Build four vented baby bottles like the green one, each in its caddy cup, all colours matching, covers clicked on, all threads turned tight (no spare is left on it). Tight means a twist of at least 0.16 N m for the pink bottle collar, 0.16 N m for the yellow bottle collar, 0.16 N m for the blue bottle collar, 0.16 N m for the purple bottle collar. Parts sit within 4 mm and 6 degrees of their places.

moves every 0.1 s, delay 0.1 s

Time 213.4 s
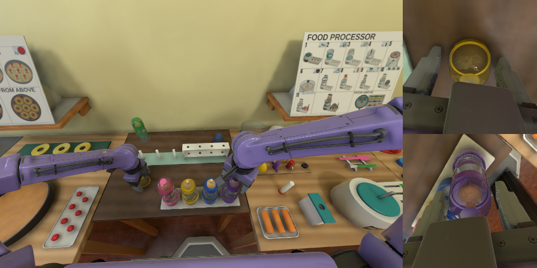C547 R531623301500600500574500433070e597522275 L432657317500600500492500400059e378560268

hold
R500497500
R500484500 L500500500
R500468502e509495483 L500498500
R500453514e509495482 L500485500
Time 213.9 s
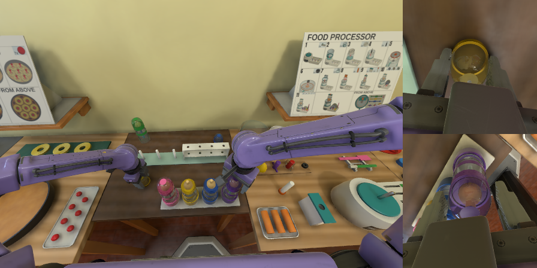C547 R531621301500600500574500433070e598522274 L432657317500600500492500400051e378560268

R499450528e504497490 L500468500500500500490
R498468548e492501509 L500447500
R497493563e482507528 L500434500
R496516572e476515542 L500426500
R496526575500500500508e474521546 L502424500
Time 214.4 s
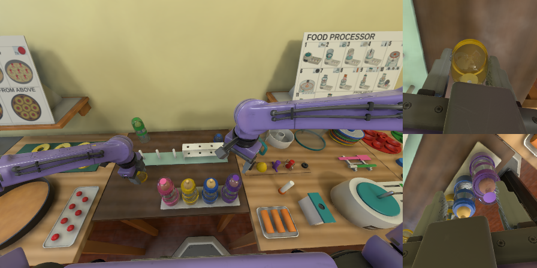C547 R531605315500600500574500433070e597521273 L432642317500600501492501400050e375556263

R496531574e473526545 L509425498
R497531573e472530543 L519428494
R497531572e470534542 L537442488
R497531573e469538540 L553458483e525463516
R497533573e465543538 L567477479e533462525
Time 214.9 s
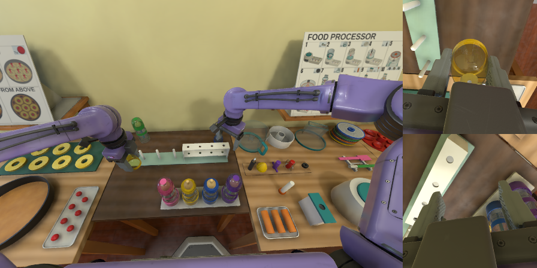C547 R529617346500600499574500433078e586532292 L437610316500600501492501400050e377545257

R497535573e461549535 L573490477e540465529
R497539569e457556531 L575498476e546466531
R496542563e454563526 L575501476e551470531
R497543545 L575503476e556473531
R498539527 L572507476e557479529
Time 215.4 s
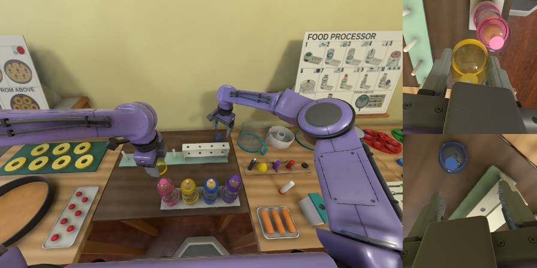C547 R528632376500600499574499433078e568554307 L467605306499600501492501400050e395529269

R499527511 L558513481
L540518486
L521515492
hold
hold
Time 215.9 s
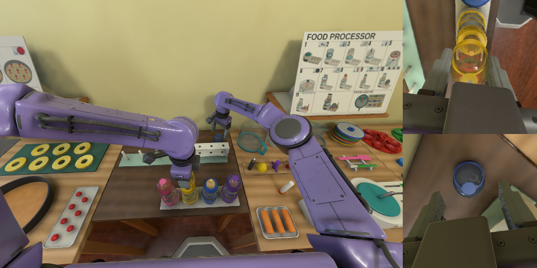C547 R527642383499600500574500433078e561566309 L489610299499600500492500400050e413524279

hold
hold
R501500500 L499513500
L497525500
L497532500
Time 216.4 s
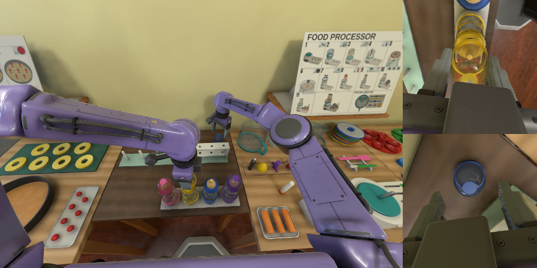C547 R527642383500600500574500433078e561565310 L489612299500600500492500400050e415525280

L498528500
L500521499
L500516499e502508508
L500512499e501507507
L499514500e502508507
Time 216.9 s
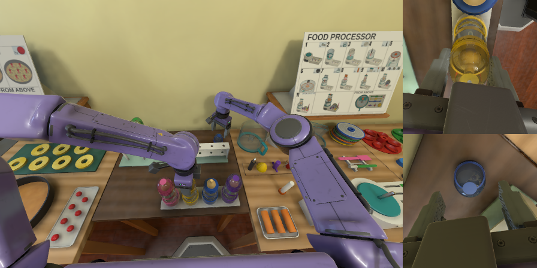C547 R527642383500600500574500433078e561565309 L489621299500600500493500400054e417527283

L500513501e503505506
Le503504504
hold
L499511500
L499507500
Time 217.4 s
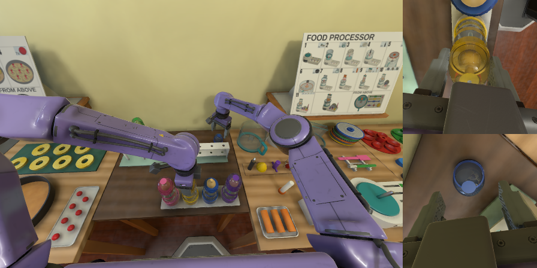C547 R527642383500600500574501433078e561566310 L489622300500600501492501400055e417528285

L499501500
L499496501
L500492500
L500491500
hold
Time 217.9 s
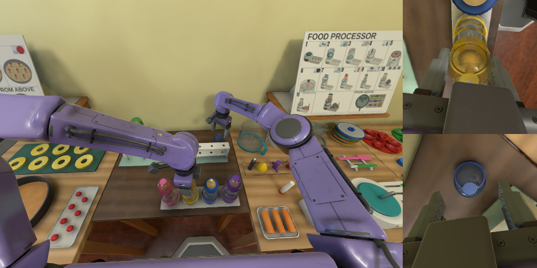C547 R527642383500600500574500433078e561565309 L489621299500600500492500400056e416527283

hold
hold
hold
hold
hold
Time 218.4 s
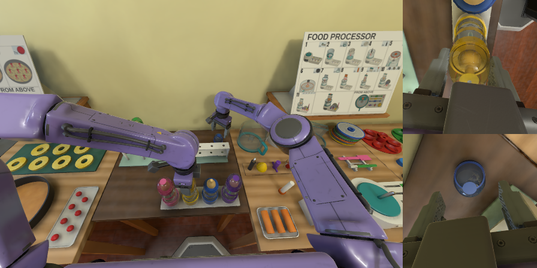C547 R527642383500600500574500433078e561565309 L489620299500600500492500400056e416527282

R499516500 L500504500
R499532500 L500508500
R499543500 L500508500
R500539500500501499500 L500505500499500500515
R500526500
